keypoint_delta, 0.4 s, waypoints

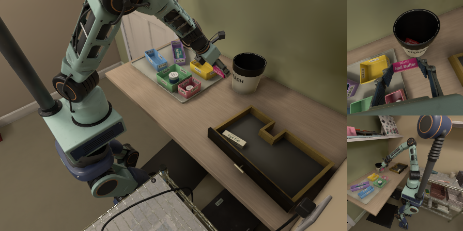R 172 586 818, 49 81 32, 55 0 -84, 73. Base. Camera 712, -5 73 68, 100 7 0

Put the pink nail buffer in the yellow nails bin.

R454518625493500500498500515 B500500500
